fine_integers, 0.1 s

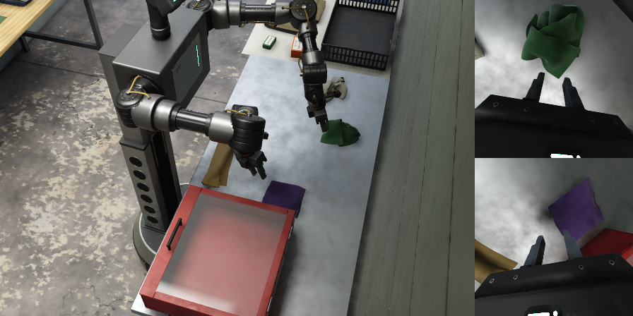R 430 -100 90, 34 1 -94, 90 -31 32, 37. L 590 233 80, 25 12 -96, 44 -90 1, 37. Base. Camera 798 -1168 1545, -25 59 -77, 93 36 -3
43044,-10038,9032,23628,17170,4221,3711,59000,23346,8000,-29776,-6862,-4246,3689,0,0,0

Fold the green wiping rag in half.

43052,-10044,9023,23631,17172,4220,3711,60071,23332,6974,-29122,-8724,-3948,3689,15,0,1
